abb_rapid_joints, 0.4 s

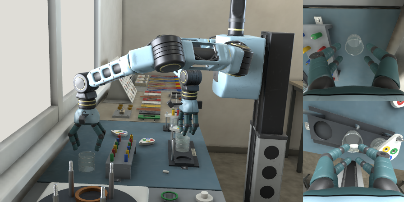R joints 93 -4 -108 117 -95 73 11, 220 74 894, 0 -1 -100, 34 -94 1, 18, tips 19 -16 131, 19 18 131, -19 13 129, -19 -13 129. L joints 101 42 -125 71 -72 67 28, 562 318 894, 0 0 -100, 100 8 0, 57, tips 19 37 131, 19 -36 131, -19 -36 131, -19 37 131. Torso joints 715. Base. Camera 227 1422 1313, 10 -97 -22, -99 -11 3
T_ROB_R: MoveAbsJ [93.5,-4.2,-108.0,116.6,-95.4,72.6,11.4], vmax, fine, tool0;
T_ROB_R: g_MoveTo 17.8;
T_ROB_R: Set_thumb [18.8,-15.8,131.1];
T_ROB_R: Set_index [18.6,18.2,130.8];
T_ROB_R: Set_middle [-18.6,12.6,129.4];
T_ROB_R: Set_ring [-18.6,-13.3,129.3];
T_ROB_L: MoveAbsJ [100.7,41.8,-124.9,71.0,-72.5,67.0,27.9], vmax, fine, tool0;
T_ROB_L: g_MoveTo 56.7;
T_ROB_L: Set_thumb [18.6,36.5,131.2];
T_ROB_L: Set_index [18.6,-36.4,131.5];
T_ROB_L: Set_middle [-18.6,-36.4,131.5];
T_ROB_L: Set_ring [-18.6,36.6,131.3];
Set_torso [714.6];
Set_base [0.0,0.0,0.0];

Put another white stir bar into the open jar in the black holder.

T_ROB_R: MoveAbsJ [92.6,-4.8,-109.1,116.2,-96.8,71.5,12.0], vmax, fine, tool0;
T_ROB_R: g_MoveTo 3.1;
T_ROB_R: Set_thumb [18.9,-12.5,130.2];
T_ROB_R: Set_index [18.6,13.4,129.4];
T_ROB_R: Set_middle [-18.6,13.1,129.6];
T_ROB_R: Set_ring [-18.6,-13.2,129.2];
T_ROB_L: MoveAbsJ [100.7,41.8,-124.9,71.0,-72.4,67.0,27.8], vmax, fine, tool0;
T_ROB_L: g_MoveTo 57.4;
T_ROB_L: Set_thumb [18.6,37.1,131.4];
T_ROB_L: Set_index [18.6,-36.7,131.5];
T_ROB_L: Set_middle [-18.6,-36.7,131.5];
T_ROB_L: Set_ring [-18.6,36.5,131.4];
Set_base [-0.2,0.0,0.0];
